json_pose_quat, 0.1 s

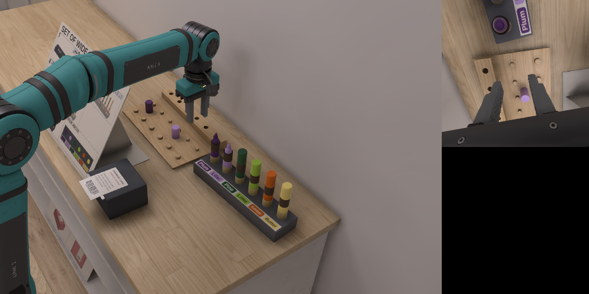R 694 174 152, 0 0 -100, -100 -5 0, 38. Base. Camera 61 -710 971, 48 59 -65, 80 -60 5
{"arm": {"position": [0.694, 0.174, 0.152], "rotation": [0.002, 0.723, -0.690, 0.001], "gripper": 0.038}, "base": [0.000, 0.000, 0.000]}

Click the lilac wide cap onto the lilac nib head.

{"arm": {"position": [0.689, 0.239, 0.120], "rotation": [0.000, 0.718, -0.696, -0.003]}}
